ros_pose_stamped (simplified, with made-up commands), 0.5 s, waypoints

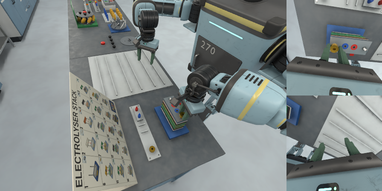R 381 -198 184, 1 1 -100, 60 -80 0, 65. L 392 160 140, 0 0 -100, -25 -97 0, 25. Base. Camera 713 333 619, -35 -54 -76, -88 48 6
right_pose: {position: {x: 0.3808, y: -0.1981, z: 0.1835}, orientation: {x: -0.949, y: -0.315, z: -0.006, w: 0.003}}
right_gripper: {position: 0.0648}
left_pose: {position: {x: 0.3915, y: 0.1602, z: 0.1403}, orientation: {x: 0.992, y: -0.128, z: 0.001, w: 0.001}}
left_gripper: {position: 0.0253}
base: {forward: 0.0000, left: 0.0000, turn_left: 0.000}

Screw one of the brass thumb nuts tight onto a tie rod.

right_pose: {position: {x: 0.3811, y: -0.1975, z: 0.1841}, orientation: {x: -0.947, y: -0.322, z: -0.006, w: 0.003}}
left_pose: {position: {x: 0.3915, y: 0.1602, z: 0.1377}, orientation: {x: 0.786, y: -0.619, z: 0.004, w: -0.001}}
left_gripper: {position: 0.0196}
base: {forward: 0.0000, left: -0.0002, turn_left: 0.000}
